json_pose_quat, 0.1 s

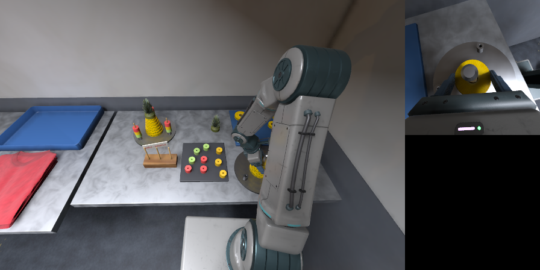R 415 -111 66, -9 -56 -82, -99 17 0, 80. Base. Camera 3 153 715, 66 3 -75, 4 -100 0
{"arm": {"position": [0.415, -0.111, 0.066], "rotation": [0.226, 0.615, -0.731, 0.192], "gripper": 0.080}, "base": [0.000, 0.000, 0.000]}

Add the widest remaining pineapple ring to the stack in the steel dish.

{"arm": {"position": [0.415, -0.112, 0.063], "rotation": [0.225, 0.615, -0.731, 0.192], "gripper": 0.075}}
